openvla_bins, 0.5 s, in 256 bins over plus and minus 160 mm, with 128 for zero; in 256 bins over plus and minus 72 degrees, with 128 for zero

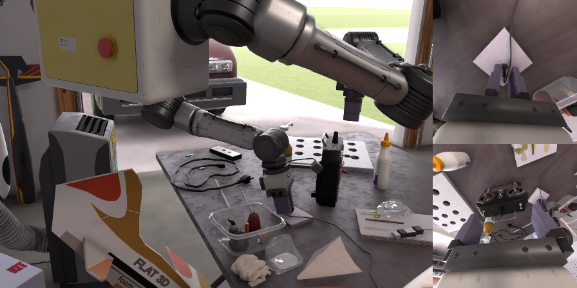R 365 -87 1161, -1 95 32, -35 30 -89, 94. L 180 165 1140, 23 95 23, -35 30 -89, 18. Base. Camera 553, 1 -95 -32

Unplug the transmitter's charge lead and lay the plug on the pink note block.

128 128 128 128 128 128 254 128 128 128 128 128 128 107 128 128 128
